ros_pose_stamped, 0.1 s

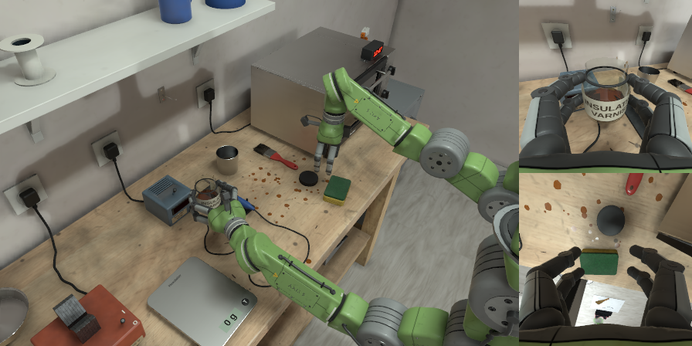R 579 -161 107, 0 0 -100, 31 -95 0, 69, tips 18 -42 146, 18 43 146, -18 43 147, -18 -43 146. L 746 176 121, 93 -34 -11, -34 -94 0, 57, tips 18 37 146, 18 -36 147, -18 -39 147, -18 41 146. Camera 183 680 865, 46 -59 -67, -78 -62 1
right_pose: {position: {x: 0.5794, y: -0.1614, z: 0.1070}, orientation: {x: -0.988, y: -0.157, z: 0.002, w: 0.001}}
right_gripper: {position: 0.0690}
right_thumb: {thumb_x: 0.0181, thumb_y: -0.0423, thumb_z: 0.1464}
right_index: {index_x: 0.0184, index_y: 0.0427, index_z: 0.1464}
right_middle: {middle_x: -0.0184, middle_y: 0.0427, middle_z: 0.1465}
right_ring: {ring_x: -0.0184, ring_y: -0.0427, ring_z: 0.1464}
left_pose: {position: {x: 0.7460, y: 0.1757, z: 0.1210}, orientation: {x: 0.734, y: -0.130, z: 0.656, w: 0.117}}
left_gripper: {position: 0.0573}
left_thumb: {thumb_x: 0.0182, thumb_y: 0.0372, thumb_z: 0.1465}
left_index: {index_x: 0.0184, index_y: -0.0361, index_z: 0.1466}
left_middle: {middle_x: -0.0184, middle_y: -0.0394, middle_z: 0.1467}
left_ring: {ring_x: -0.0184, ring_y: 0.0410, ring_z: 0.1463}

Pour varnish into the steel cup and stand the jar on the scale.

right_pose: {position: {x: 0.5792, y: -0.1614, z: 0.1071}, orientation: {x: -0.988, y: -0.157, z: 0.001, w: 0.001}}
right_gripper: {position: 0.0694}
right_thumb: {thumb_x: 0.0181, thumb_y: -0.0425, thumb_z: 0.1464}
right_index: {index_x: 0.0184, index_y: 0.0430, index_z: 0.1464}
right_middle: {middle_x: -0.0184, middle_y: 0.0431, middle_z: 0.1466}
right_ring: {ring_x: -0.0184, ring_y: -0.0431, ring_z: 0.1464}
left_pose: {position: {x: 0.7111, y: 0.2227, z: 0.1182}, orientation: {x: 0.727, y: -0.145, z: 0.658, w: 0.132}}
left_gripper: {position: 0.0419}
left_thumb: {thumb_x: 0.0187, thumb_y: 0.0322, thumb_z: 0.1455}
left_index: {index_x: 0.0184, index_y: -0.0279, index_z: 0.1455}
left_middle: {middle_x: -0.0174, middle_y: -0.0251, middle_z: 0.1453}
left_ring: {ring_x: -0.0184, ring_y: 0.0260, ring_z: 0.1443}
